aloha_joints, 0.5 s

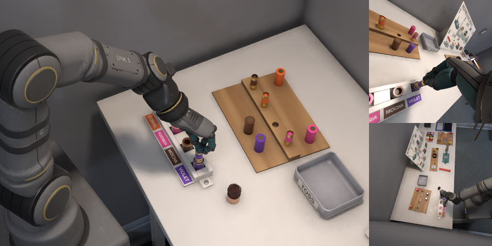R joints -20 2 -8 136 -54 44 114, 393 -26 87, 0 1 -100, 49 -87 0, 0, tips 12 38 103, 20 42 106, 6 43 104. Torso joints 500. Base. Camera -61 -569 1107, 36 48 -80, 80 -60 1
[-0.341, 0.032, -0.132, 2.372, -0.948, 0.770, 1.987, 0.00, 0.012, 0.038, 0.103, 0.020, 0.042, 0.106, 0.006, 0.043, 0.104, 0.500, 0.000, 0.000, 0.000]

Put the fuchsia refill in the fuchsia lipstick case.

[-0.272, 0.170, -0.177, 2.125, -0.858, 0.767, 1.776, 0.31, 0.012, 0.021, 0.104, 0.020, 0.058, 0.105, 0.007, 0.057, 0.106, 0.501, 0.000, 0.000, 0.000]
